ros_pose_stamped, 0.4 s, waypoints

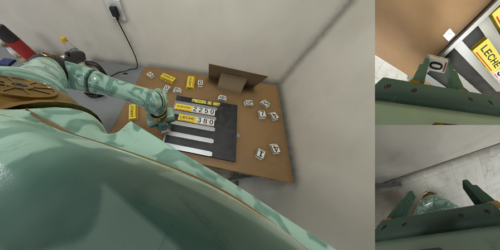R 54 -312 562, -3 -39 -92, -96 -23 14, 110. L 267 269 863, 0 -1 -100, 77 -64 0, 39. Base. Head 32 63. Camera 100 34 1415, 39 24 -89, 53 -85 0
right_pose: {position: {x: 0.0545, y: -0.3125, z: 0.5622}, orientation: {x: 0.778, y: -0.595, z: 0.108, w: 0.169}}
right_gripper: {position: 0.1100}
left_pose: {position: {x: 0.2667, y: 0.2692, z: 0.8627}, orientation: {x: 0.905, y: 0.426, z: -0.003, w: 0.002}}
left_gripper: {position: 0.0389}
base: {forward: 0.0000, left: 0.0000, turn_left: 0.000}
head: {pan: 0.557, tilt: 1.099}

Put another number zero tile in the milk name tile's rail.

right_pose: {position: {x: 0.0546, y: -0.3127, z: 0.5622}, orientation: {x: 0.778, y: -0.595, z: 0.108, w: 0.169}}
left_pose: {position: {x: 0.3367, y: 0.1823, z: 0.8634}, orientation: {x: 0.999, y: 0.036, z: 0.001, w: 0.001}}
left_gripper: {position: 0.0290}
base: {forward: -0.0001, left: 0.0000, turn_left: 0.000}
